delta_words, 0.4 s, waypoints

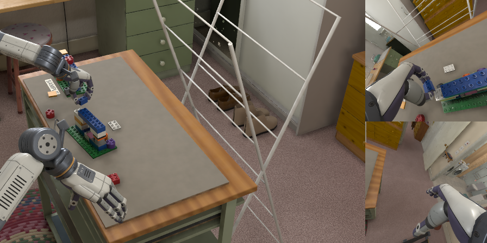R -165 919 858, 0 100 0, 100 0 -9, 96, tips 15 -12 123, 21 106 124, 4 106 125, -13 107 122, -28 104 102. L -311 1082 1527, 0 100 0, -66 0 -75, 29, tips 16 -24 124, 23 -68 126, 7 -68 125, -10 -41 61, -21 -40 56. Base. Camera 1214, 2 61 79, 100 -4 0

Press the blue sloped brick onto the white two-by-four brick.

R right 0 L left 6 down 5 near 24 cw 11 close 14t500495499i500502500m500501500r500501500l500501500 B500500500
